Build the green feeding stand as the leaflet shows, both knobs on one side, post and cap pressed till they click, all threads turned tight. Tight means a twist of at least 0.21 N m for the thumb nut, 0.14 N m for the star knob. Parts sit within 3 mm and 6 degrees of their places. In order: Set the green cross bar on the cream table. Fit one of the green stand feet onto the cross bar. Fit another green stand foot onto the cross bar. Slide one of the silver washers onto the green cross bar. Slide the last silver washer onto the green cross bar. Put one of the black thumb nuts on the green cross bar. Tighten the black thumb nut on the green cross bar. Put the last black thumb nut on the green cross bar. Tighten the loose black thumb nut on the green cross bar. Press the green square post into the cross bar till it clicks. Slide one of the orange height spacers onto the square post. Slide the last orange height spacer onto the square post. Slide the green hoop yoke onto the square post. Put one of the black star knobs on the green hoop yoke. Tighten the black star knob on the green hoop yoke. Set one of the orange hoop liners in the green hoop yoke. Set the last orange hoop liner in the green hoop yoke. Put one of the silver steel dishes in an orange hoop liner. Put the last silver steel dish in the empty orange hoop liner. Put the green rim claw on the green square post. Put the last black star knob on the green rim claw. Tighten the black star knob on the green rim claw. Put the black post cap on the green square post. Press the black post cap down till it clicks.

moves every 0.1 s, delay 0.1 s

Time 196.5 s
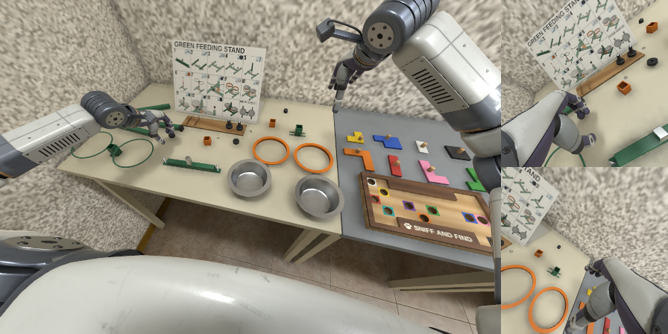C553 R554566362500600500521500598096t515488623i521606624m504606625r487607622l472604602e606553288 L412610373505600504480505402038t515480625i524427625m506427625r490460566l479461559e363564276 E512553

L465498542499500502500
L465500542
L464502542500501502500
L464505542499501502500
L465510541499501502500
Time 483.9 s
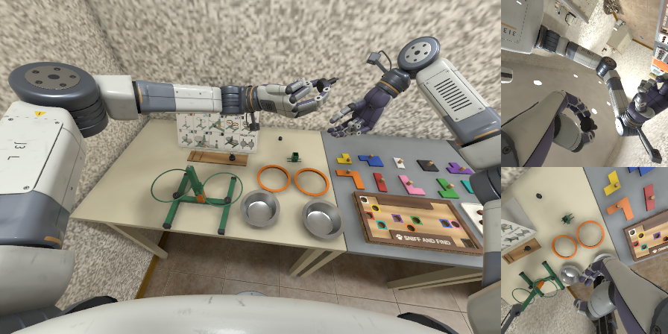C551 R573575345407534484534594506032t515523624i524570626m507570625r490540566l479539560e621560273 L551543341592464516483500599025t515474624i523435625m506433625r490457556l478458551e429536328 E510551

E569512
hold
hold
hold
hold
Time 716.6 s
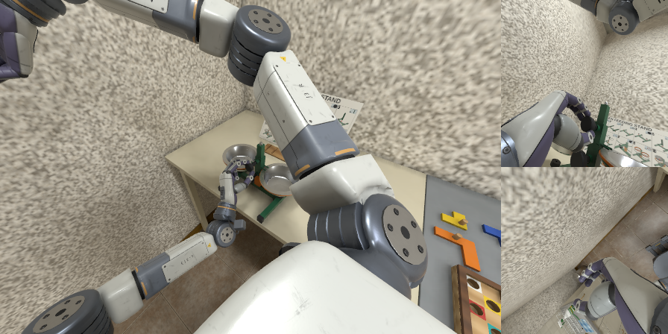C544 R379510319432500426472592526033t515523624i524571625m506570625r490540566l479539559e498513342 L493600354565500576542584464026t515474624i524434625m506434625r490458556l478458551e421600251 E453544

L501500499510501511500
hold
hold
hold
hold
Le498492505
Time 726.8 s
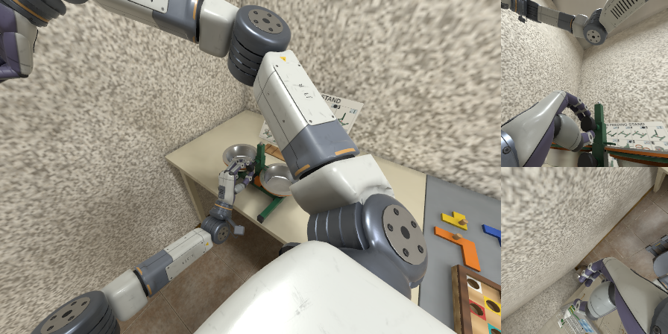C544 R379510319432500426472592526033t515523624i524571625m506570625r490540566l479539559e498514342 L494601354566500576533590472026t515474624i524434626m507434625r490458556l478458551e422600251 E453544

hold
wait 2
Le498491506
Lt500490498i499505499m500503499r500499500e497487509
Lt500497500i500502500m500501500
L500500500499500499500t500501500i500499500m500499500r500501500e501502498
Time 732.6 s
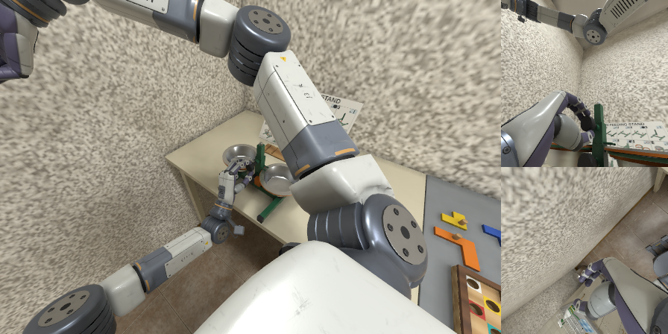C544 R379510319432500426472592526033t515523624i524571625m506570625r490540566l479539559e498514342 L494601354566500576533590472026t514474624i524432625m506433625r490457556l478458551e421597253 E453544

Lt500503500i500497500m500497500e501506496
L500500500499500498500t500505500i500495500m500495500
L500500500494500493500t501505500m500495500r500500503l500502504e502512492
L500500500489500488500r500501504l500501503
L500501500488500486500t501501500r500502507l501502505
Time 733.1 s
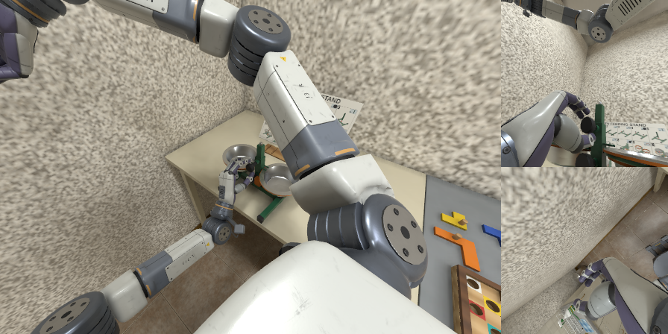C544 R379510319432500426472592526033t515523624i524571625m506570625r490540566l479539559e498514342 L494601354566500575542583463038t515480625i524427625m506427625r490458559l478460554e422602250 E453544

L500500500488500485500l501500503e501509493
L501499500487500484500r500499503l500500503e494490506
L500500500481500478500r500500502l500500502e489474515
L499501501473500470500r500500502e490476513
L500502501468500465500l500500501e493486506
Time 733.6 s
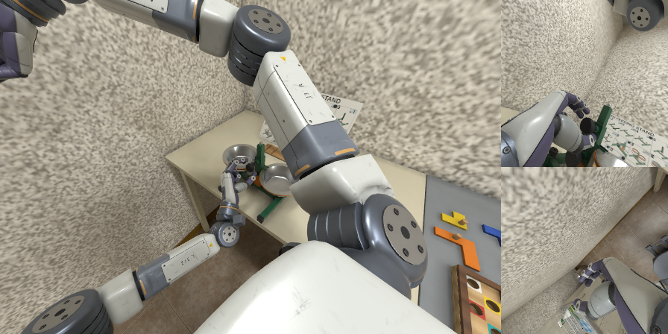C544 R379510319432500426472592526033t515523624i524571625m506570625r490540566l479539559e498514342 L493601354566499575568543441038t515480625i524427625m506427625r490459565l478460558e419597253 E453544

L500501500467500463500r500501501l501500501e494492503
L500501500466500462500
L500502500466500462500
L500501500466500462500l500501501e493487504
L500501500466500462500e489474509
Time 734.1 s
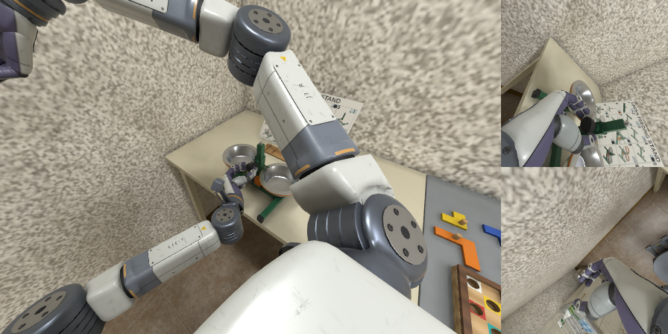C544 R379510319432500426472592526033t515523624i524571625m506570625r490540566l479539559e498513342 L493601354565499576566452443038t515480625i524427625m506427625r490460566l479461559e416592254 E453544

L500501500466500462500e485464511
L501501499467500462500t500497500i500503500m500502500e484461510
L500501499467500463500t500494500i500505500m500504500
L499500500468500464500i500505500m500504500
L500499500477501473500t500495500i500505500m500504500
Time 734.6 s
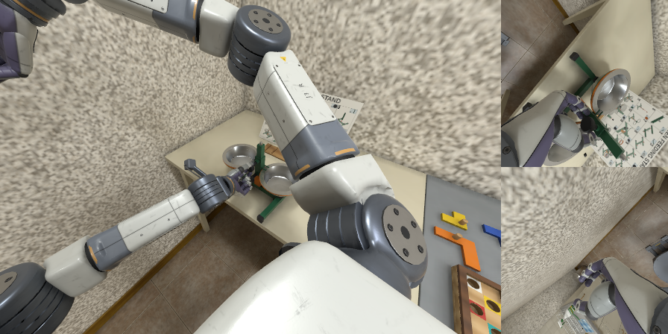C544 R379510319432500426472592526033t515523624i524571625m506570625r490540566l479539559e498513342 L494601354565500576509401492030t515475625i524431625m506430625r490460566l479461560e409577257 E453544

L500500501490501488500t500499500i500505500m500504500
Li500501500m500504501
L500501500500500501500m500505500
L500500500501500502500t501496499i499503499m500500499
Lt501491498i499506499m500501498r500499499l500499499
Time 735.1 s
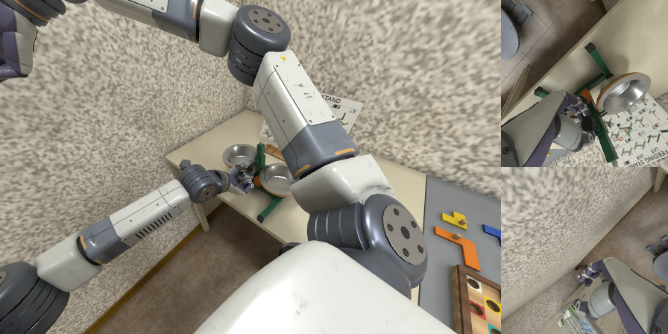C544 R379510319432500426472592526033t515523624i524571625m506570625r490540566l479539559e498513342 L494601354565500576500400501028t514476625i524433626m506434626r490460566l479461560e409577257 E453544

L500501501507500509500t501489498i499506499m500503499r500500497l501500497e500491503
L499502500519500522500m500504499l501500497
L500501500528500532500r500500497l501499497
L501500501531500536500t501489497i499507498r500500497l501500497e509511502
L500499501533500538500t500488497m500504498r500500497l500500498e512527497
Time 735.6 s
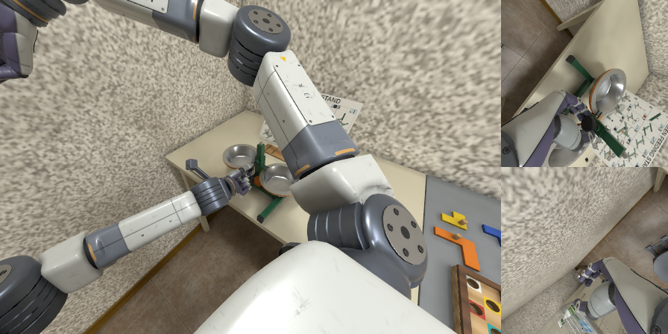C544 R379510319432500426472592526033t515523624i524571625m506570625r490540566l479539559e498514342 L494601354565500576540415465026t515474625i524433626m506435625r490460562l479460555e410576259 E453544

L500499501534500538500t500487497i499508498r500500497l500500498e514540491
L500499500533500538500r500499497l500500498e516544487
L500499500533499538500m500504499l500499498e514536488
L500500500534499538500r500499498e511522492
L500500500534500538500e507513495
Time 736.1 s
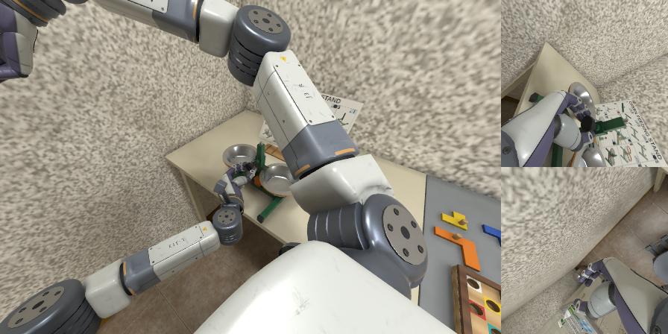C544 R379510319432500426472592526033t515523624i524571625m506570625r490540566l479539559e498514342 L493601354565500576576496435025t515474624i524433626m506434625r490459558l479460552e417594254 E453544

L500499500534500538500r499499499l500499499e507511497
L500499500534500538500e508513496
L500498500534500538500e509515494
L501498499534500538500r500499499l500499499e510513494
L501500499528500532500e508508498
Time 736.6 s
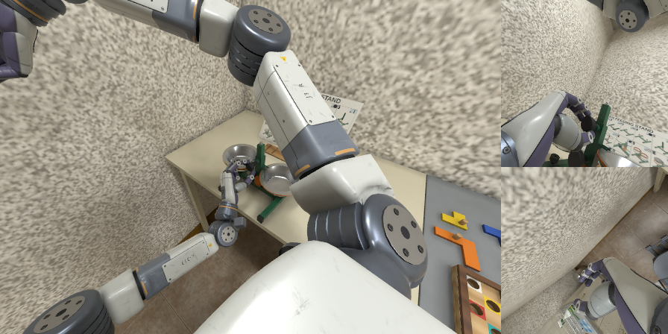C544 R379510319432500426472592526033t515523624i524571625m506570625r490540566l479539559e498514342 L494601354565500576546579460025t515474624i524434626m506435625r490458557l478459551e421600251 E453544

L501501499515501517500
L500500500505501505500
hold
hold
hold
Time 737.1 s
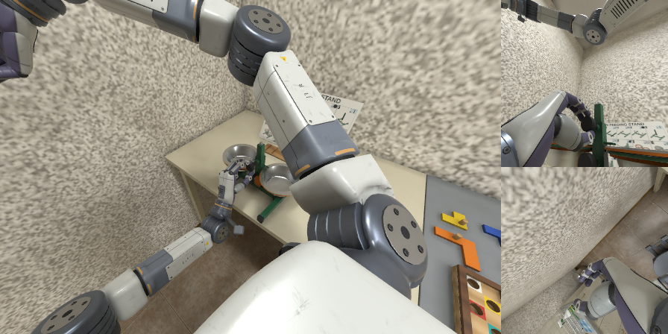C544 R379510319432500426472592526033t515523624i524571625m506570625r490540566l479539559e498514342 L494601354566500575533590472025t515474624i524434626m506435625r490458556l478458551e422600252 E453544

hold
hold
Le498493504
Lt499489498i499507499r500499500e497488507
Lt500495499i500503499m500502499
L501500500499500500500t500501500i500499500m500499500r500501500
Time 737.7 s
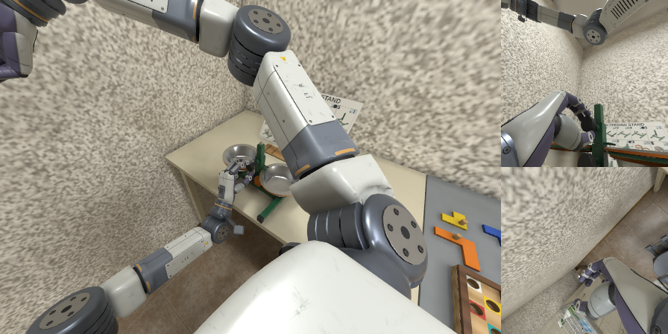C544 R379510319432500426472592526033t515523624i524571625m506570625r490540566l479539559e498514342 L494601354566499575533590472026t514474625i524433626m506435625r490457556l478458551e421597253 E453544

L501500500499500499500t500502500i500497500m500497500r500501500e501505497
L500500500499500499500t500504500i500495500m500495500e502508495
L500500500495500495500t501505500i500494500m500494500r500501502l500501501e502512492
L500500500491500489500r500501506l501502505e501511492
L500501500488499485500t501501500r500501506l500501504
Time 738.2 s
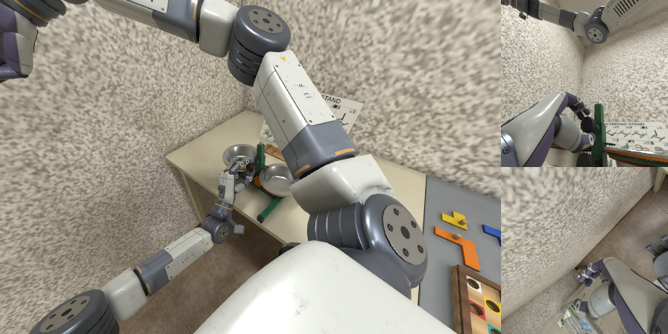C544 R379510319432500426472592526033t515523624i524571625m506570625r490540566l479539559e498514342 L494601354566500575539586466037t515480625i524427626m506428625r490459557l478459551e422602251 E453544

L500500500486500484500l501502504
L500499500486500484500i500501500r500500502l501502503e495493502
L500499500482500479500r500500502l501501503e490475515
L499501501475500472500r500500502e490475514
L499502501470500466500r500500502l500500502e492485507
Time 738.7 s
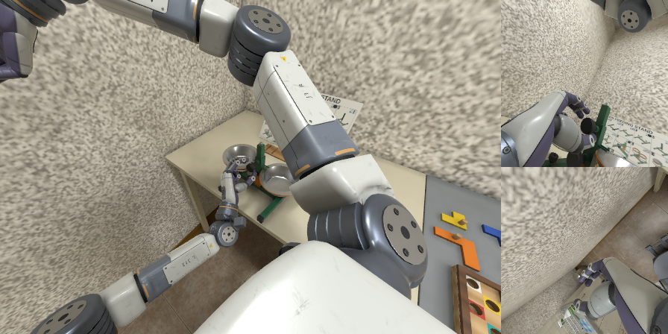C544 R379510319432500426472592526033t515523624i524571625m506570625r490540566l479539559e498514342 L494600354566499575564553445038t515480625i524427626m506427625r490459564l479461558e419597253 E453544

L500501500467499463500r500500502e494491504
L500501500466499462500l500500501e495493502
L500501500467500463500
L500501500467500462500
L500502500467500462500e490479507
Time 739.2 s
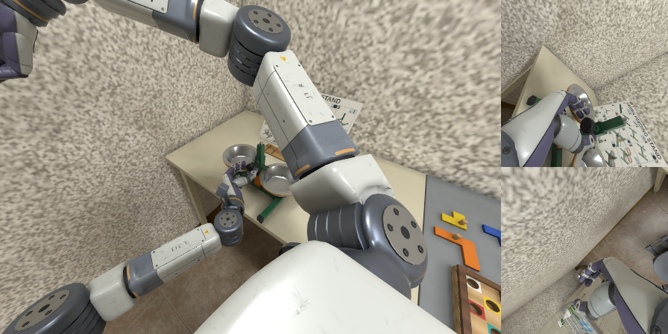C544 R379510319432500426472592526033t515523624i524571625m506570625r490540566l479539559e498514342 L494601354565499576571464439038t515480625i524427626m506427625r490459566l479461559e416593254 E453544

L501501500466501462500e485464512
L501500500466501462500e484460511
L500501499467500463500t500494500i500507500m500504501e486466507
L499501500468500464500
L499500500474500470500t500494500i500507500m500505500
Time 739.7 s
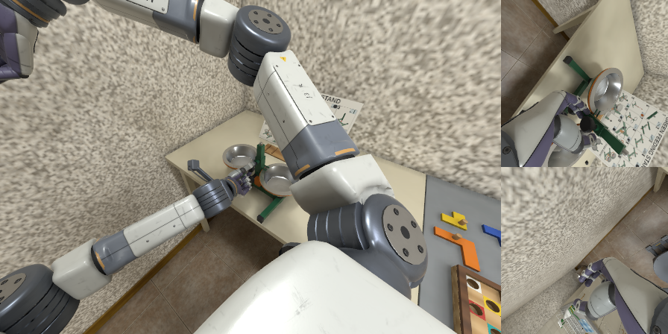C544 R379510319432500426472592526033t515523624i524571625m506570625r490540566l479539559e498514342 L494601354565500576518403484032t515477625i524431626m506429626r490459566l479461559e409577258 E453544

L499499501487500485500t500499500i500507500m500506500
Li499502499m500506499
L500501500500501501500t501495499i499504499m500501499
Lt501488498i499504499m500501499r500500498l500499499
L501501500501500501500t501486497i499506499m500503499r500500497l501500497
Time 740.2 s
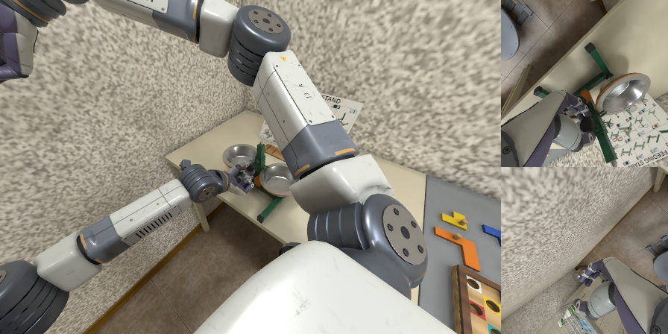C544 R379510319432500426472592526033t515523624i524571625m506570625r490540566l479539559e498514342 L494601354565500576499400501027t515476625i524435626m506433625r490459566l479461559e409576258 E453544

L500501500506500507500i499507498m500504498l501500497e500495502
L500501500517500520500t502489497m500505498r500500497l501500497
L500501500526500531500r500500497
L500500500531500536500t501488497r500500497l500500498e508508502
L500500501533500537500t500487497i499507498r500500497l500500498e512525498
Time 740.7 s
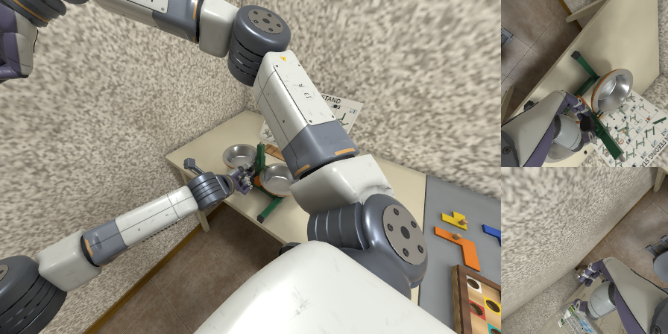C544 R379510319432500426472592526033t515523624i524571625m506570625r490540566l479539559e498513342 L494601354565500576532409473025t516474624i524435626m506434625r490460561l479461555e410575259 E453544

L500500501533500538500l500499498e514539492
L500500500533500538500r500499497l500499498e515544488
L500500500534499538500e514538487
L499500500534499538500e511526490
L500500500533499538500r499499499l500499499e509515495
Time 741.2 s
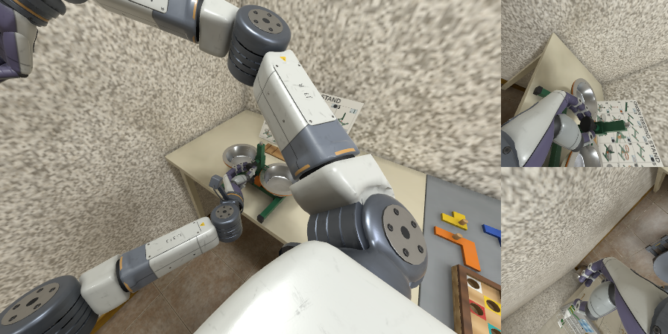C544 R379510319432500426472592526033t515523624i524571625m506570625r490540566l479539559e498513342 L494601354566500575574482435025t516474624i524435626m506434625r491459557l479460552e417593254 E453544

L500500500534500538500e508511497
L500499500534500539500e508513495
L500500500533500538500t499487497r500499499l500499499e509516493
L500500499534500538500e509514494
L501500499531500534500e509509498
